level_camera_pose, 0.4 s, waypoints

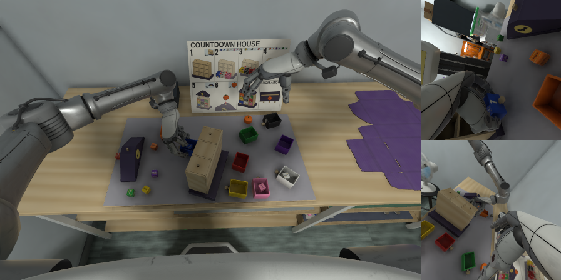R 172 426 448, 0 100 0, -97 0 23, 104, tips 9 -10 133, 25 112 135, 6 113 135, -11 113 131. L -94 622 393, 55 83 -12, 21 0 98, 44, tips 13 -19 134, 26 -79 135, 7 -80 135, -12 -47 60. Base. Head -2 55. Camera 687, 0 83 56, 100 0 0
R543607362500600500403500523104t500500500i500500500m500500500r500500500 L477655348555583488521500598044t500500500i500500500m500500500r500500500 B500500500 E500500

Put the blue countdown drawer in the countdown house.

L477656348559580487521500598030t502476495i499512498m500512497
